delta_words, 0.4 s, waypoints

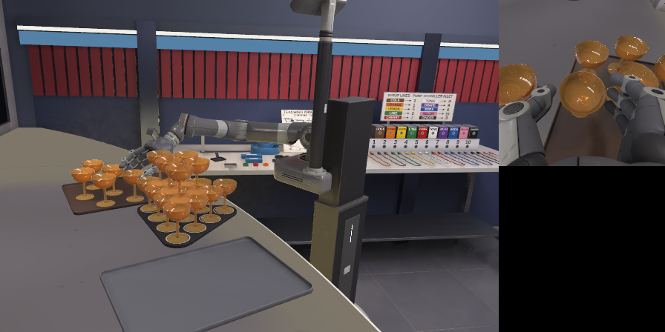R -408 469 1431, -61 57 -55, -67 0 74, 95, tips 0 -60 176, 30 58 178, 0 58 178, -30 58 178. Base. Camera 575, 1 29 96, 100 -3 0

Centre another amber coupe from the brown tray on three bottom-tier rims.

R up 1 tipaway 0 close 14t500506499i500495500m500495500r500495500 B500500500
